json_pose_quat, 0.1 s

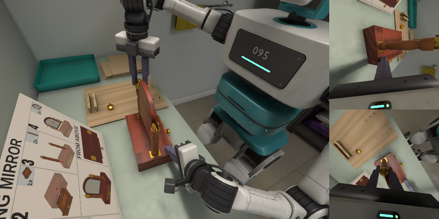R 430 -214 1039, 1 0 -100, -68 73 -1, 31. L 407 2 879, -2 -80 -60, -2 -60 80, 0. Base. Camera 576 244 1367, -35 -62 -70, -89 45 6
{"right": {"position": [0.430, -0.214, 1.039], "rotation": [0.004, -0.368, 0.930, -0.001], "gripper": 0.031}, "left": {"position": [0.407, 0.002, 0.879], "rotation": [0.448, 0.894, -0.012, -0.004], "gripper": 0.000}, "base": [0.000, 0.000, 0.000]}

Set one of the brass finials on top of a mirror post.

{"right": {"position": [0.431, -0.214, 1.035], "rotation": [0.004, -0.348, 0.938, -0.001], "gripper": 0.046}, "left": {"position": [0.408, 0.001, 0.869], "rotation": [0.439, 0.898, -0.009, -0.005]}}
